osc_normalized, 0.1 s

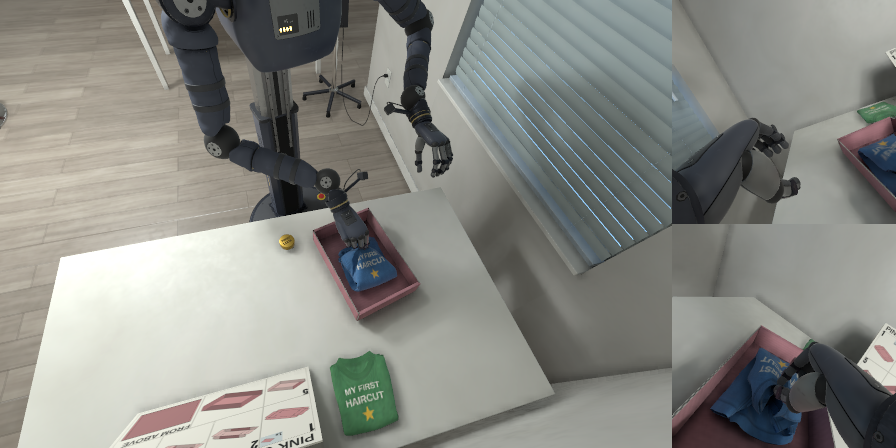R 529 -20 864, 30 14 -94, 95 -7 30, 0, tips 16 40 123, 16 54 124, 7 45 63, -10 43 56, -22 42 51. L 475 227 1012, 52 -26 -82, -85 -1 -53, 46, tips 15 -16 124, 21 -77 126, 4 -77 125, -12 -78 121, -28 -80 109. Base. Camera 840 -350 1677, -43 31 -85, 52 85 5

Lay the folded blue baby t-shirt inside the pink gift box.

[-0.005, 0.001, -0.017, 0.000, 0.000, 0.000, 1.00, 0.000, 0.000, 0.000, 0.000, 0.000, 0.000, 0.000, 0.000, 0.000, 0.000, 0.000, 0.000, 0.000, 0.000, 0.000, 0.000, 0.000, 0.000, 0.000, 0.000, 0.000, 0.04, 0.000, 0.000, 0.000, 0.000, 0.000, 0.000, 0.000, 0.000, 0.000, 0.000, 0.000, 0.000, 0.000, 0.000, 0.000, 0.000, 0.000, 0.000]
